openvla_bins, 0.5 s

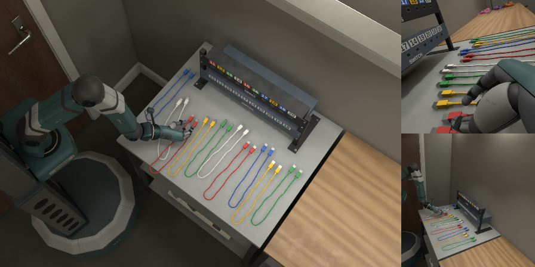R -53 -34 1791, 56 -39 73, 76 59 -27, 11, tips 15 28 124, 15 65 126, 6 44 74. Base. Camera 2480, -1 -38 -92

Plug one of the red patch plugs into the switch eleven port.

142 133 146 128 126 129 31 128 128 128 128 128 128 128 128 128 128 128 128
